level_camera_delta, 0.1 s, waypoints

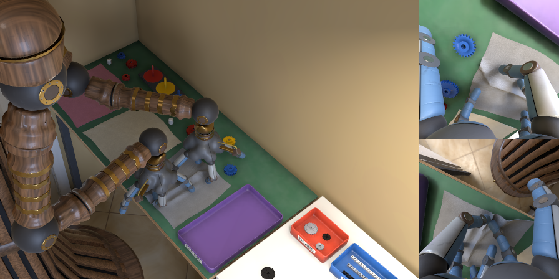R -126 1501 1054, 0 100 0, -37 0 93, 0, tips 0 -8 176, 116 0 177, 0 10 176, -116 0 177. L 21 1492 1170, 0 100 0, 39 0 -92, 67, tips 0 43 179, 142 0 161, 0 -44 179, -139 0 163. Base. Camera 2297, 2 75 66, 100 -3 0

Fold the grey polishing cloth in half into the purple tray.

R500503501500499501500t500515489i499500500m500475482r500500500 L499501501500498500513t500507500i505500496m500494500r494500496 B501501500
